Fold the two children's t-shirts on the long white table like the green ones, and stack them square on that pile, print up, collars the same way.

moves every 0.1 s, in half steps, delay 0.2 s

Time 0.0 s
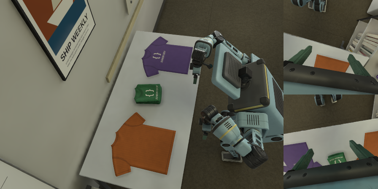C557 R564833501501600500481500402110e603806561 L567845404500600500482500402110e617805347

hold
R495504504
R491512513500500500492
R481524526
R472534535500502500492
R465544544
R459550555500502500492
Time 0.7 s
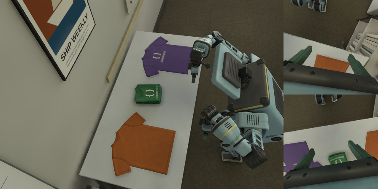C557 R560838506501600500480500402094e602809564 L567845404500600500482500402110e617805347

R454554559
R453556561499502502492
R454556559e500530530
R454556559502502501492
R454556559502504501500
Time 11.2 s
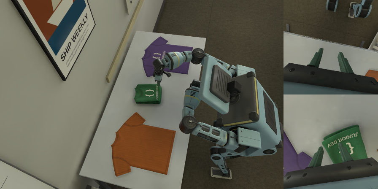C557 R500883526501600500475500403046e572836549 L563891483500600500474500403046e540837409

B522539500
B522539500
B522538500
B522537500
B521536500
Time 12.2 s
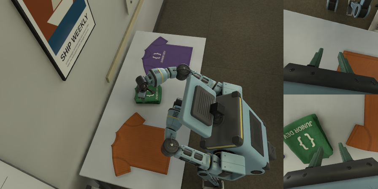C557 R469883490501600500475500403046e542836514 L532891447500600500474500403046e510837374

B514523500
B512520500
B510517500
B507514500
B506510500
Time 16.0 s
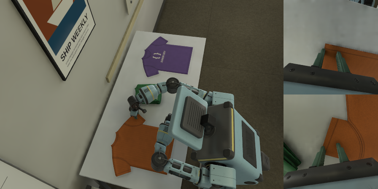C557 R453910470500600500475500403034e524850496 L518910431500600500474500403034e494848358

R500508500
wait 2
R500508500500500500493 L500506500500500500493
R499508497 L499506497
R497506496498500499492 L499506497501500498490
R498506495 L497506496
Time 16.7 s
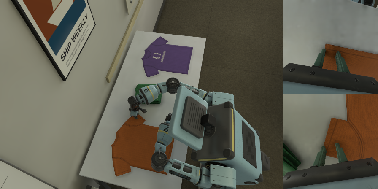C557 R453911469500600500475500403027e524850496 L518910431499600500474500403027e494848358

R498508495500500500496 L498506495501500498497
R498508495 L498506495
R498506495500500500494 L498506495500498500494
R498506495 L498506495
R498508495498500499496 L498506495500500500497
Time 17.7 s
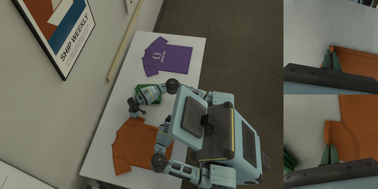C557 R452911467500600500474500403003e523850495 L517910428500600500475500403005e494848356

R498506495 L497506494
R499508497
hold
hold
hold
hold
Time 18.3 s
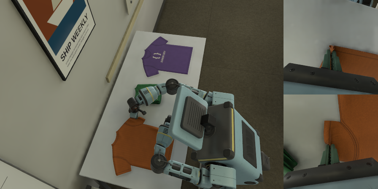C557 R452911466500600500474500403003e523850494 L517910428500600500475500403005e493848355

R498502499
R498498499 L501504498501502498500
R499490497499498502500 L499500497503502499500
R499482497500498504500 L499498497503500499500
R499476497 L501494498503500499500
R500474496501500503500 L501492498503500499500
R498470492500500504500 L499490497503500499500
R498466492500500504500 L499488497505500498500
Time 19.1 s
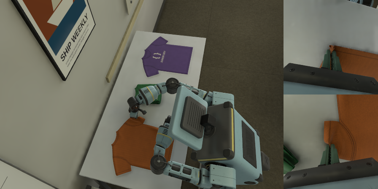C557 R452907466498600500475500403003e524848495 L517910427501600502474502403005e493848353

R497464489502500505500 L498486495505500498500
R495462484502500505500 L498486495505500498500
R494460477502500505500 L499486493506500497500
R493460471501500507500 L498486492506500497500
R492464468501500507500 L497488489505500498500
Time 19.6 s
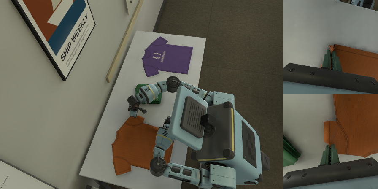C557 R451897462493600501475499403003e524842494 L517906426502600507475507404005e492847348

R492466468502500505500 L497488489507500499500
R492470464502500505500 L497488489507500499500
R490472460501500507500 L496490486505500498500
R488476459501500507500 L496492486505500498500
R488480459501502507500 L496492486506500497500
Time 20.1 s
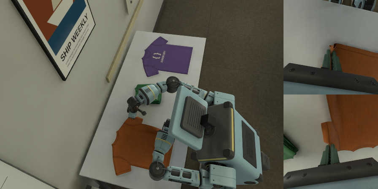C557 R449888454487599502475499403003e523839490 L516903423503599513475513404005e491847343

R489484458502500505500 L496492486506500497500
R488486455502500505500 L497494485505500498500
R488488455501500507500 L497496485505502498500
R488492455501500507500 L496496486505500498500
R488496455501500507500 L496498486505500498500
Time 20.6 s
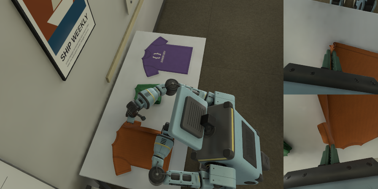C557 R446883441481598503475498403003e520836481 L515900419505598519475519405005e490848334

R487500452501500507500 L494500485505500498500
R487504452502500505500 L495500484505500498500
R488508455502500505500 L497500485505500498500
R487510457501500507500 L497502485506500497500e501502469
R489512458501500507500 L496504486508500498500
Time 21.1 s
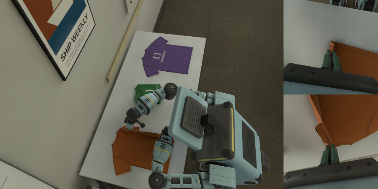C557 R442882429475597504475498403003e517836472 L514900415506597524475525406005e490850327

R490518456501500507500 L494506485507500499500
R489524458501500507500 L496508486505500498500
R489528462501500507500 L497508489505500498500
R491530466501500507500 L497508489506500497500
R492532468502500508500 L497510489506500497500
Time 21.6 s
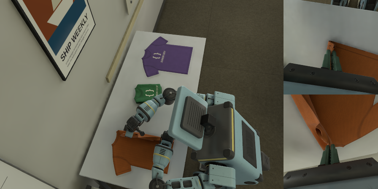C557 R440887417469595505475497403003e515838463 L513902411508595530476531408005e491852319

R492534468501500507500 L497512489507500499500
R492538473502500505500 L498512492507500499500
R493540480502500505500 L499512493505500498500
R494536485501500507500 L498512495505500498500
R499532490501500507500 L499512497505500498500
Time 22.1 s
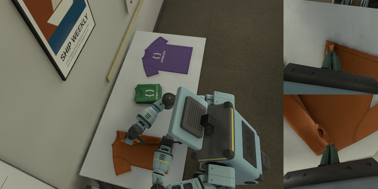C557 R438896409464593506476496403003e514842458 L512904409509593535476536410005e492856314

R498530492e498506492 L499510497504500497500
R499528493501500503500e500506496 L498508499504500497500
R500522496501500503500 L498506499
R499520497501500503500 L500506500503500499500
R498514499501500503500 L502506501
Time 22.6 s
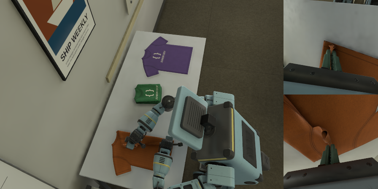C557 R437905406459591507476496403003e514846456 L512907408511591539477541412005e493859310

R500512500 L501506498502500501500
R500506500499500502500
hold
hold
hold
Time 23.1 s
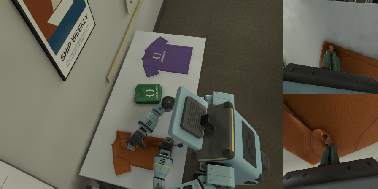C557 R437908406457590507476496403003e514847457 L512908407511591541477542412005e493860309

R499498502 L499498502
R500492504 L501496503
R500486504 L502494505
R501480507 L502492505
R501474510 L502490505
R502472513 L503490506
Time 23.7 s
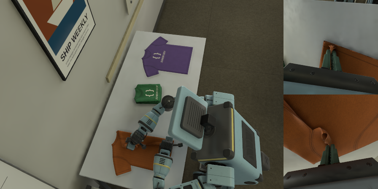C557 R437906407457590507476495403003e514846458 L512907408511591541477542412005e493860310

R503470515 L502490508
R505470521 L502490508
R506470523 L503492511
R506472526 L502492513
R509474534 L504494514
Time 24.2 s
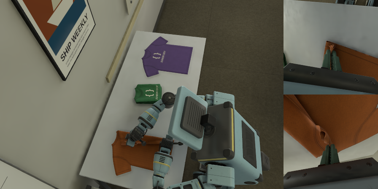C557 R438899411457590507476495403003e515842462 L513905410511591541477542412005e492858312

R510476540 L504494514
R510478540 L504496514
R511482533 L502496513
R507488524 L502498508
hold
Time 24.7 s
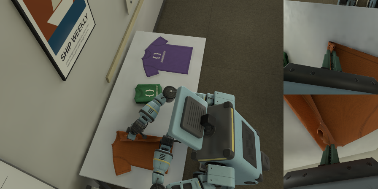C557 R440892420457590506476495403003e517838471 L514903414511591541477542412005e491858316

R498510495 L501502498
R496522482 L498504495
R493532476 L498506492
R492536473 L496508491
R494538478 L498510492
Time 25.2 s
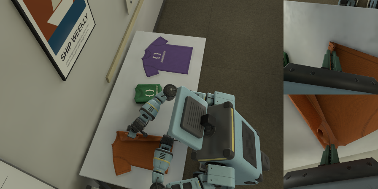C557 R440892421457590506476495403003e517838473 L514903414511591541477542412005e491858317

R495536484 L498508492
R497532489 L498508492e502498492
R497530489 L498510492
R498526492 L498508495
R498522495 L498506495
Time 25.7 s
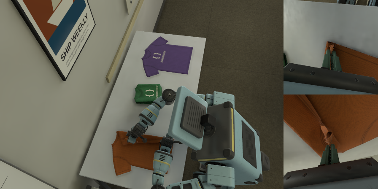C557 R439903416457590507476496403003e515844467 L513906412511591541477542412005e492859314

R499516497 L499506497
R501512498 L499504497
R500508500
hold
hold
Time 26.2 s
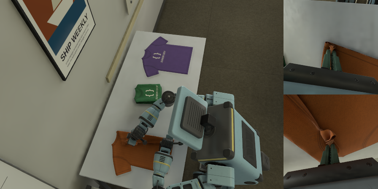C557 R439907415457590507476496403003e514846466 L513907411511591541477542412005e492859313

hold
R500496500
R500490500 L501500503
R500484500501500498500 L501498503
R499480502 L501496503
R501474503 L502496505
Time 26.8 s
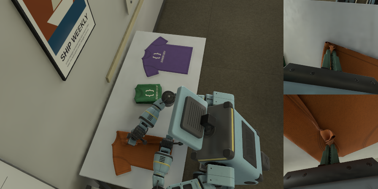C557 R439907415457590507476495403003e514846466 L513907411511591541477542412005e492859313

R500470504 L502496505
R502468505501500498500 L502494505
R502466508 L502494505
R502464513501502498500 L502492508
R504464518 L503492511
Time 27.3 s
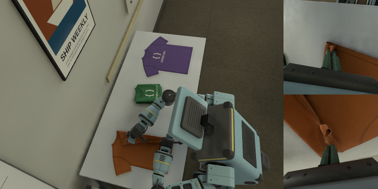C557 R439899416458591507476497403003e515841467 L513906412511591541477542412005e491859314

R506460526499500497500 L503492511
R510456533498500495500 L503490511
R512460541 L503490511
R514464546500500496500 L503492511
R515474549500500496500 L503494511
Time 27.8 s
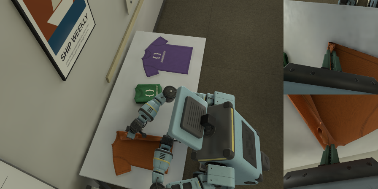C557 R441888422461592507475497403003e517836473 L514903415511591541477542412005e491857318

R513484548498500495500 L503496511
R514494551498500495500e517492541 L502500513
R515502552499500493500e516494538 L504500514
R514506553499500493500 L506502515
R513510552498500492500 L504504514
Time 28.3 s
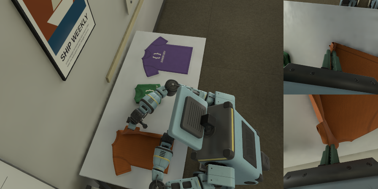C557 R444883436465593507475497403003e521833484 L515902418511591541477542412005e490857321

R512520550499500490500 L503506511
R512528545499500490500 L501504510
R510538540499500490500 L502506508
R510542533499500493500 L502506505
R503524515 L501504503
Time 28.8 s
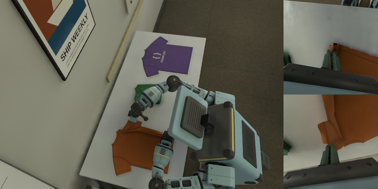C557 R447887448472596505475498403003e524836491 L515903421511591541477542412005e490857324

R498500495499500502500 L500500500
R492478473502500505500 L499496493
R489464458502500508500 L499492490
R486460447502500508500 L497490489
R487464445502500508500 L496492486
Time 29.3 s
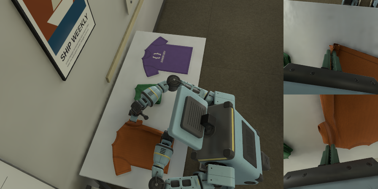C557 R448891450473596505475498403003e524838492 L516904421511591541477542412005e490858324

R487482448501500507500 L496496486
R488498455501500507500 L496500486
R488518459501500507500 L494506485
R488534459502500505500 L495512484
R490540460500500504500 L497512485
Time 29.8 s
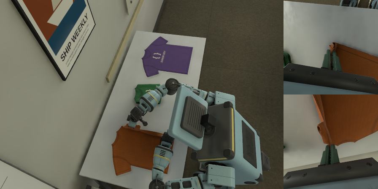C557 R444884436466594506475498403003e521834483 L515902418511591541477542412005e490857321

R489538462500500504500 L496510486
R490538465500500504500 L497508489e501500482
R490540465502500505500e489514469 L497508489e500498487
R491538466 L497508489
R492532468501500503500 L497506489
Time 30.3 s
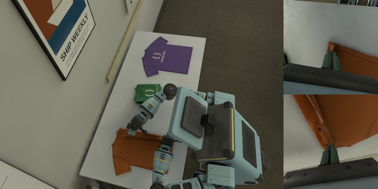C557 R441894426462592507475497403003e517839475 L514905414511591541477542412005e491858316

R492532473501500503500 L498506492
R493528476 L498506495
R494524478499500502500 L498506495
R494522481 L498504495
R495520484 L497504496
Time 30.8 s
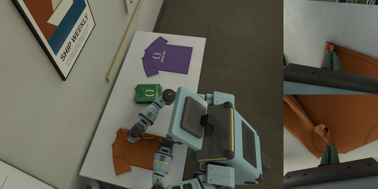C557 R439903417460591508476497403003e515844466 L513907411511591541477542412005e492859313

R496516486501500503500 L499504497
R498512492
R499508493 L501502498
hold
R499502497500500500490
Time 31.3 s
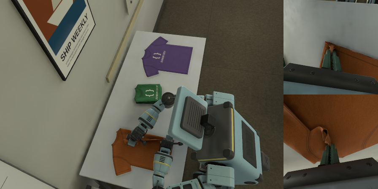C557 R438908413458591508475497403003e514847463 L513908411511591541477542412005e492860312

hold
hold
hold
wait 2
R500502500498500499510 L498500499497500501504
R498502499 L499500497493500501509
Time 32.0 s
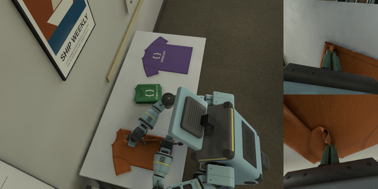C557 R438908413458591508475497403003e514847463 L513908410511591541477542412005e492860312

R497500496 L499498497489500503500
R498498495500500500509 L498496495484500505508
R498496492 L498498492479500505500
R497496489 L497500489477500506500
R497498485 L494500485476500507500
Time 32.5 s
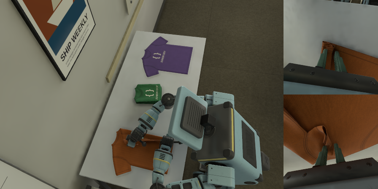C557 R438908412459591507475497403021e514847462 L512907409508595531476532409022e491857316

R496500482 L495500484475500509500
R494498478 L494500481477500508500
R493498476497498501503 L492498477478500506503
R492498468494498503500 L490496472484500505500
R491496466492498507500 L492496468489500503500e502480488
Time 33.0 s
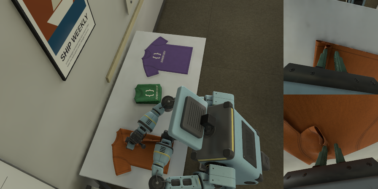C557 R436907406459591507476496403024e514848456 L511907404502600508474508404025e490850326

R492494468492498507500 L492494468492500502500
R495492475493498505500 L493492471493500501500
R501488482495498502500 L493488476
R503482486496500500503 L493482480499500502503
R506474489497500501500 L494476481
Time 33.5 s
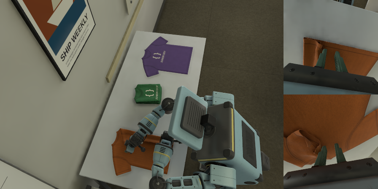C557 R435906399455589500478489403025e514848453 L509906397501600500474500403025e491846323

R510470490497498501500 L497474485
R511470492 L497474489
R509474496498500499500 L498476492
R507480499498500499500 L498482495
R504486500498500499503 L499488497500500500503
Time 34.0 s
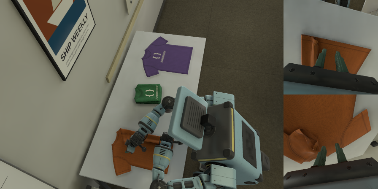C557 R437899396455589497478486403028e514845454 L508899393500600500474500403028e492843318

R503492499 L498492499
hold
L500500500
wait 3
R503498511 L499498497
R507496524499500497500
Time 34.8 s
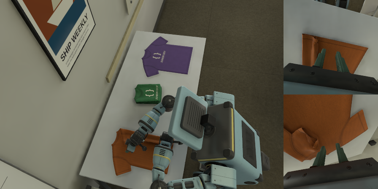C557 R438896396455589497478486403031e514843455 L508897392500600500474500403031e492842317

R510494540501500494500 L498496495
R515492552502500492500 L496494491
R523488562501500489500 L492492489
R531488569502500488497 L488492489498500499497
R539490576501502485500 L483492486
